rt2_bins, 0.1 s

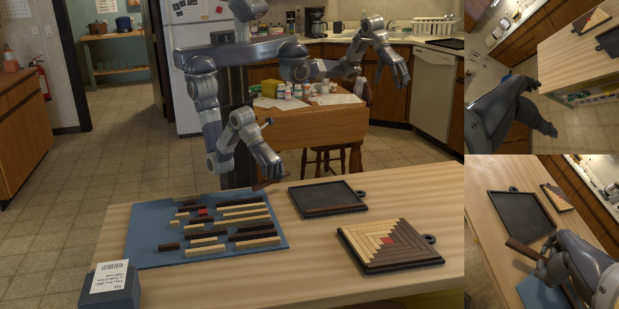R 474 -134 58, -3 4 -100, 97 25 -2, 4, tips 18 33 107, 19 59 108, 6 44 66, -10 41 60, -22 40 54. L 393 432 284, 0 0 -100, -100 0 0, 96, tips 15 12 123, 21 -106 124, 4 -106 125, -13 -107 122, -28 -104 102. Base. Camera 1614 -761 696, -85 36 -38, 42 90 -8

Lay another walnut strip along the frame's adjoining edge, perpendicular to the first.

0 138 144 128 128 129 149 255 128 128 128 128 128 128 128 128 128 128 128 128 128 128 128 128 128 128 128 128 128 0 128 128 128 128 128 128 128 128 128 128 128 128 128 128 128 128 128 128
